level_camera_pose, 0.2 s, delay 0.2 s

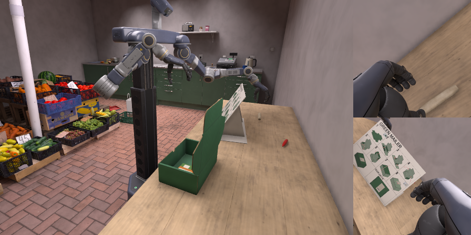R 16 159 997, 17 99 2, 97 -17 14, 76, tips 15 1 124, 21 92 126, 4 92 125, -12 93 122, -27 94 107. L 630 371 1400, 1 100 -2, -90 1 45, 49, tips 15 -15 125, 21 -79 126, 4 -79 125, -12 -80 122, -27 -82 109. Base. Camera 503, 0 34 94, 100 -1 0
R504540499517599502597483514076t500500500i500500500m500500500r500500500l500500500 L658593600501600498410501545049t500500500i500500500m500500500r500500500l500500500 B500500500

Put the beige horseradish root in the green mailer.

R504540499517599502597483515076m500501500 L659606594500600500407500537049t500501500i500499500m500499500r500499500
